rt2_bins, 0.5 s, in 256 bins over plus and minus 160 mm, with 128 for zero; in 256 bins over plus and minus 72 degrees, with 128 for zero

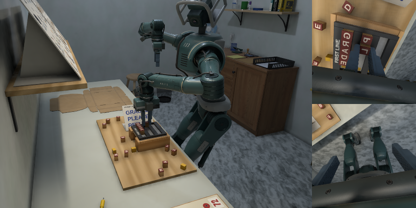R 272 -50 290, 0 0 -100, 0 -100 0, 110. L 349 354 98, 0 0 -100, -95 -30 0, 19. Base. Camera 386 1398 628, -7 -92 -39, -100 7 1

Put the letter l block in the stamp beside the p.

0 128 128 128 128 128 128 0 129 126 120 128 128 128 234 128 128 128
